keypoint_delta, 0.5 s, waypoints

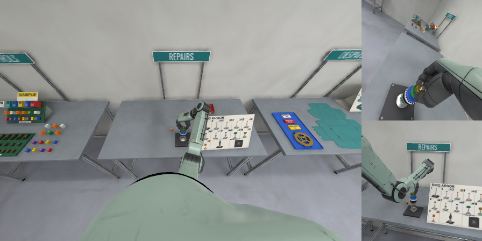R 19 762 546, 0 100 -1, -95 0 32, 20, tips 20 35 149, 31 74 150, 8 75 150, -13 49 75. Base. Head -18 51. Camera 953, 0 78 63, 100 0 0

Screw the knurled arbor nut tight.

R500499499472499492527499511t502515496i498492498m500493497r500502494 B499500500
